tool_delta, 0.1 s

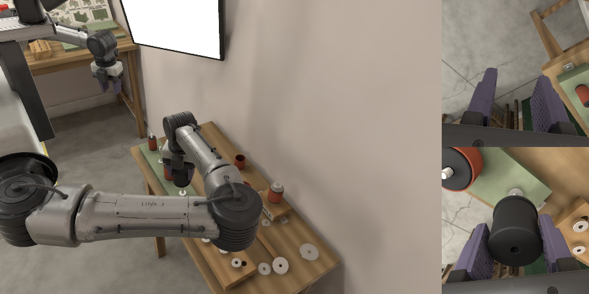R -78 707 655, 0 100 0, 98 0 -19, 49. L -366 653 1007, 0 100 0, 97 0 -24, 39. Base. Camera 842, 4 67 74, 100 -6 0

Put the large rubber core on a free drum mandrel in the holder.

R500500523500500500495 L500500500 B500500500
